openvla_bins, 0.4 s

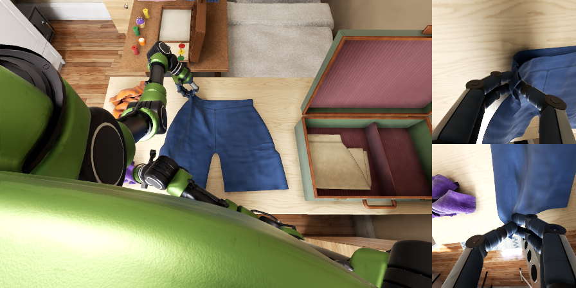R -236 131 791, -7 26 96, 99 12 4, 0, tips 0 12 138, 12 21 145, -12 22 145. L -137 -242 1002, 8 47 88, 98 11 -15, 0, tips 0 20 143, 12 6 143, -12 6 143. Base. Head 22 69. Camera 939, 0 -36 -93

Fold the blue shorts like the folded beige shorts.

160 117 102 135 123 131 0 128 128 128 128 128 128 128 128 128 145 123 115 122 131 130 0 128 128 128 128 128 128 128 128 128 128 128 128 128 128
